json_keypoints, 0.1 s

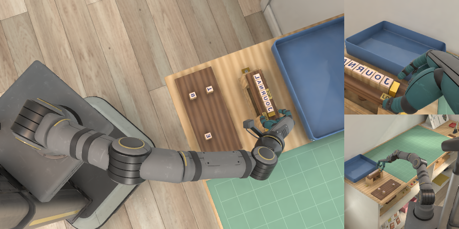R 482 -418 94, 27 44 -86, 87 -48 2, 27, tips 13 11 105, 13 63 106, 6 37 61. Base. Camera 162 -346 1319, 11 11 -99, 66 -75 -1
{"arm": {"points": [450.0, -471.5, 196.7, 461.2, -407.0, 93.4, 502.3, -429.8, 94.4], "thumb": [12.7, 10.6, 104.6], "index": [13.0, 63.5, 105.6], "middle": [5.8, 36.9, 60.7]}, "base": [0.0, 0.0, 0.000]}

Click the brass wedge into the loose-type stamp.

{"arm": {"points": [447.0, -468.9, 222.3, 458.3, -404.4, 119.0, 499.4, -427.2, 120.0], "thumb": [12.7, 12.6, 104.6], "index": [13.1, 65.3, 105.6], "middle": [5.8, 37.0, 62.0]}, "base": [0.1, 0.0, 0.000]}
